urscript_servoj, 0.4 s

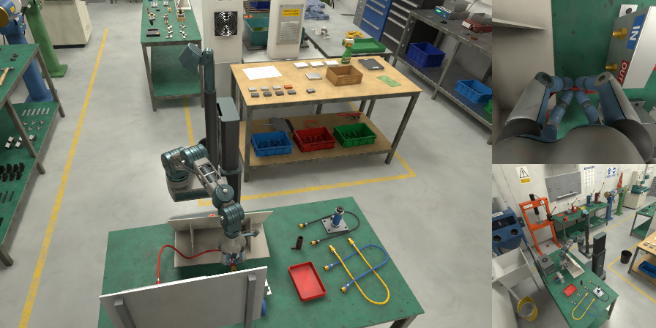R joints -72 -41 43 66 4 68 64, -68 624 100, 1 5 -100, 71 70 4, 14, tips 0 -16 156, 17 0 157, 0 17 157, -15 0 156. Torso joints 567. Base. Camera 79 1365 1271, -19 -73 -66, -98 22 4
servoj([-1.2530, -0.7110, 0.7579, 1.1569, 0.0719, 1.1820, 1.1138])
rq_move(233)
set_thumb([0.000, -0.016, 0.156])
set_index([0.017, 0.000, 0.157])
set_middle([0.000, 0.017, 0.157])
set_ring([-0.015, 0.000, 0.156])
set_torso([0.567])
set_base([0.000, 0.000, 0.0000])

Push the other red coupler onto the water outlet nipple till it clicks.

servoj([-1.2482, -0.7086, 0.7656, 1.1577, 0.0552, 1.1658, 1.1223])
rq_move(255)
set_thumb([0.000, -0.004, 0.149])
set_index([-0.004, 0.000, 0.145])
set_middle([0.000, -0.003, 0.146])
set_ring([0.003, 0.000, 0.146])
set_base([0.000, 0.000, 0.0001])
